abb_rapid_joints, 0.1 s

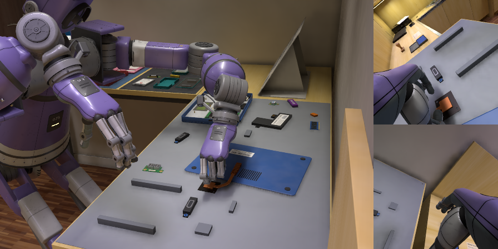R joints 120 58 -57 119 -109 97 -126, 514 -215 219, 0 0 -100, 100 0 0, 96, tips 15 -12 123, 21 106 124, 4 106 125, -13 107 122. L joints 116 37 -87 87 103 -59 -36, 561 62 28, -1 4 -100, -19 98 5, 20, tips 17 -22 107, 17 -71 108, 7 -43 74, -10 -40 66. Torso joints 313. Base. Camera 983 -604 514, -55 74 -39, 82 58 -5
T_ROB_R: MoveAbsJ [119.6,58.3,-56.6,119.3,-109.4,97.0,-126.4], vmax, fine, tool0;
T_ROB_R: g_MoveTo 96.0;
T_ROB_R: Set_thumb [14.9,-12.0,123.1];
T_ROB_R: Set_index [21.1,105.6,124.2];
T_ROB_R: Set_middle [3.9,106.3,125.3];
T_ROB_R: Set_ring [-12.6,106.7,121.6];
T_ROB_L: MoveAbsJ [116.2,37.3,-87.3,86.7,103.4,-58.5,-35.5], vmax, fine, tool0;
T_ROB_L: g_MoveTo 20.2;
T_ROB_L: Set_thumb [17.1,-22.2,106.5];
T_ROB_L: Set_index [16.9,-71.4,107.6];
T_ROB_L: Set_middle [6.5,-43.3,74.2];
T_ROB_L: Set_ring [-9.9,-40.4,66.4];
Set_torso [312.7];
Set_base [0.0,0.0,0.0];

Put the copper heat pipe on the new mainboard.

T_ROB_L: MoveAbsJ [115.2,37.2,-87.4,86.4,102.8,-57.7,-35.9], vmax, fine, tool0;
T_ROB_L: Set_thumb [16.7,-21.7,106.2];
T_ROB_L: Set_index [16.1,-71.7,107.6];
T_ROB_L: Set_middle [6.5,-43.3,74.3];
T_ROB_L: Set_ring [-9.9,-40.4,66.5];
